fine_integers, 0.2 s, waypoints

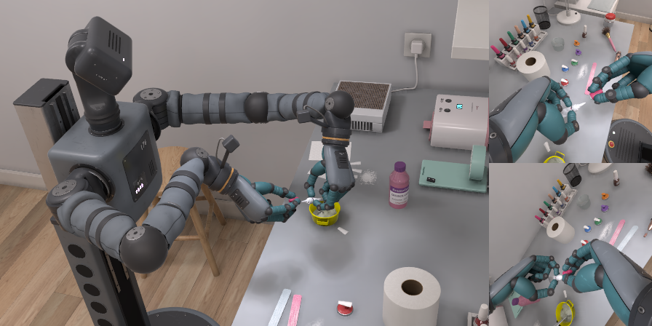R 470 0 222, 61 68 -41, 50 -73 -46, 2, tips 16 38 125, 24 56 125, 7 55 126, -10 43 56, -22 42 51. L 506 40 186, -51 -17 -84, -66 71 25, 2, tips 18 -34 107, 18 -57 108, 6 -44 66, -10 -42 59, -21 -41 54. Camera 768 -909 1041, -32 74 -60, 94 32 -11
46984,-50,22233,-21583,-3374,-10966,213,1577,3841,12452,2417,5608,12545,691,5501,12563,-1039,4261,5593,-2191,4175,5071,50566,3963,18553,10216,-23673,-563,166,1781,-3394,10658,1842,-5695,10805,633,-4424,6611,-970,-4221,5930,-2119,-4105,5379

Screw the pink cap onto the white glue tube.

46966,-59,22251,-21583,-3382,-10964,0,1723,5045,12049,2208,4955,12278,625,4840,12257,-1061,4284,5567,-2151,4174,5065,50567,3972,18586,10224,-23677,-562,0,1867,-3790,10458,1877,-5391,10683,629,-4384,6582,-975,-4219,5925,-2083,-4108,5392
